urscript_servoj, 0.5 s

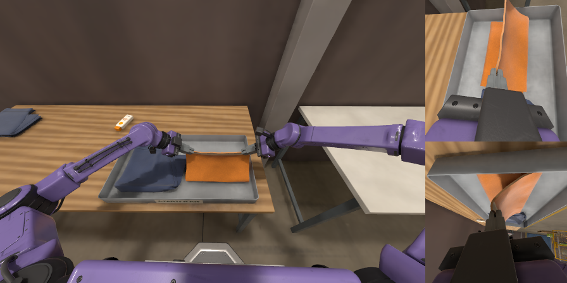R joints 132 44 28 110 156 29 -102, 517 -134 136, 20 64 -74, -97 0 -26, 2. L joints 57 58 117 110 -65 -65 -38, 515 113 134, 19 -68 -71, -97 0 -26, 3. Torso joints 732. Base. Camera 130 2 645, 66 2 -75, 3 -100 0
servoj([2.3102, 0.7648, 0.4826, 1.9241, 2.7241, 0.5065, -1.7775]) # right
rq_move(248) # right
servoj([1.0001, 1.0158, 2.0505, 1.9138, -1.1314, -1.1340, -0.6696]) # left
rq_move(248) # left
set_torso([0.732])
set_base([0.000, 0.000, 0.0000])

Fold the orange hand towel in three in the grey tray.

servoj([2.2139, 0.7143, 0.5486, 1.7783, 2.6934, 0.7031, -1.7577]) # right
rq_move(255) # right
servoj([1.0501, 0.9388, 2.0176, 1.7763, -0.9922, -1.2663, -0.6260]) # left
rq_move(255) # left
set_base([0.000, 0.000, -0.0002])
